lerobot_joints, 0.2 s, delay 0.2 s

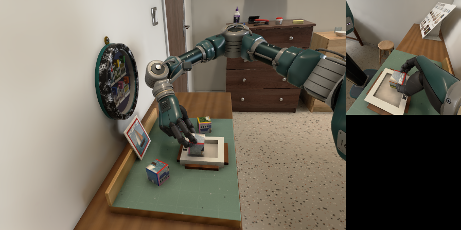R joints 116 62 -123 95 -31 77 132, 426 -201 107, -50 13 -85, 24 97 1, 37, tips 15 19 124, 24 69 125, 6 74 126, -10 43 56, -22 42 51. Torso joints 554. Camera 498 345 478, -4 -88 -47, -99 8 -8
{"j1.pos": 116.4, "j2.pos": 62.1, "j3.pos": -123.5, "j4.pos": 94.7, "j5.pos": -30.6, "j6.pos": 77.3, "j7.pos": 132.4, "grip.pos": 38, "thumb_x.pos": 15.5, "thumb_y.pos": 19.3, "thumb_z.pos": 124.1, "index_x.pos": 23.7, "index_y.pos": 68.5, "index_z.pos": 124.8, "middle_x.pos": 6.0, "middle_y.pos": 73.9, "middle_z.pos": 125.5, "ring_x.pos": -10.5, "ring_y.pos": 43.2, "ring_z.pos": 55.5, "little_x.pos": -22.2, "little_y.pos": 42.3, "little_z.pos": 50.7, "t1.pos": 553.9}

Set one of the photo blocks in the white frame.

{"j1.pos": 111.0, "j2.pos": 62.9, "j3.pos": -121.8, "j4.pos": 90.1, "j5.pos": -23.7, "j6.pos": 79.2, "j7.pos": 126.2, "grip.pos": 23, "thumb_x.pos": 15.2, "thumb_y.pos": 32.9, "thumb_z.pos": 121.3, "index_x.pos": 22.5, "index_y.pos": 64.6, "index_z.pos": 124.0, "middle_x.pos": 5.9, "middle_y.pos": 63.9, "middle_z.pos": 122.9, "ring_x.pos": -10.7, "ring_y.pos": 43.5, "ring_z.pos": 55.4, "little_x.pos": -21.8, "little_y.pos": 42.3, "little_z.pos": 50.6, "t1.pos": 553.9}
